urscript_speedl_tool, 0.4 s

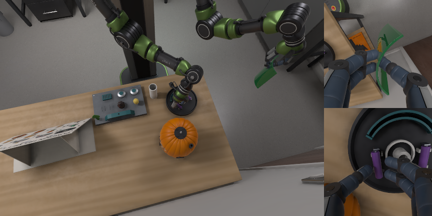R 98 903 371, 0 100 0, 72 0 70, 18, tips 0 -17 145, 12 19 147, -12 17 147. L 491 661 461, -5 100 1, 96 5 -29, 0, tips 0 7 146, 12 -7 146, -12 -7 146. Base. Camera 959, 0 93 36, 100 -1 0

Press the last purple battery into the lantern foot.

speedl(in_tool([0.000, 0.000, 0.000, 0.00, 0.00, 0.00]), a=5) # right
rq_move(240) # right
set_thumb([0.000, 0.016, 0.000]) # right
set_index([0.000, -0.016, -0.001]) # right
set_middle([0.000, -0.016, 0.000]) # right
speedl(in_tool([0.000, 0.000, 0.000, 0.00, 0.00, 0.00]), a=5) # left
rq_move(255) # left
set_thumb([0.000, 0.000, 0.000]) # left
set_index([0.000, 0.000, 0.000]) # left
set_middle([0.000, 0.000, 0.000]) # left
set_base([0.000, 0.000, 0.000])
